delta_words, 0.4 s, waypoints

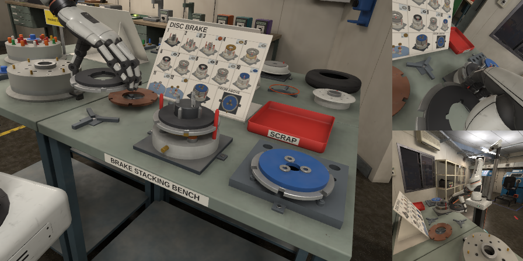R -242 250 758, 1 100 -1, 99 -1 -15, 136, tips 25 -24 170, 30 163 167, 5 161 173, -18 158 168, -40 153 142. Base. Camera 1264, 3 46 89, 100 -7 0

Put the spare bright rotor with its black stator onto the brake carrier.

R right 99 up 51 near 41 ccw 19t498542507i499478507m501483502r501495501 B500500500
